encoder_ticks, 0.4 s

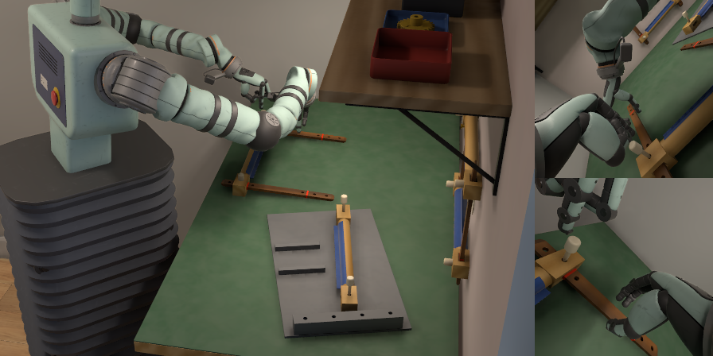R joints 59 22 -46 67 74 -66 15, 592 -20 44, -3 2 -100, 69 72 -1, 28, tips 12 19 104, 20 60 105, 6 60 105. L joints 54 47 -59 109 51 -53 50, 506 47 100, 19 -18 -97, -71 66 -26, 0, tips 18 -37 68, 15 -39 104, 5 -37 63. Torso joints 261. Base. Camera -465 -1657 1084, 43 73 -53, 86 -51 -1
2720,2301,1527,2808,2887,1301,2216,28,12,19,104,20,60,105,6,60,105,2657,2581,1382,3292,2623,1449,2612,0,18,-37,68,15,-39,104,5,-37,63,261,0,0,2048

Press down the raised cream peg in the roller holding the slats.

2648,2452,1551,3020,2900,1191,2435,35,12,15,104,20,63,105,6,63,105,2672,2602,1372,3275,2633,1478,2606,0,18,-38,68,15,-40,105,5,-36,63,261,0,0,2048
